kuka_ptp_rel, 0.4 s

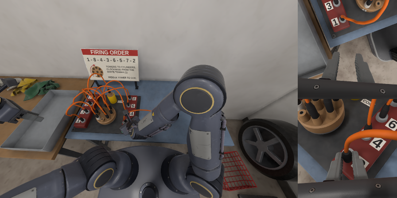R joints -55 45 7 128 -130 31 137, 305 165 105, 50 50 -71, 71 -71 0, 16. L joints -35 -37 -48 95 -39 95 -46, 218 500 310, 19 -9 -98, -43 -90 0, 28. Torso joints 495. Base. Head 3 53. Camera 45 6 701, 60 3 -80, 5 -100 0

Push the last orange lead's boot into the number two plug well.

R: PTP_REL {A1 -0.09, A2 0.97, A3 -0.89, A4 -2.45, A5 0.72, A6 -1.44, A7 -1.43}
R: GRIP(0.3)
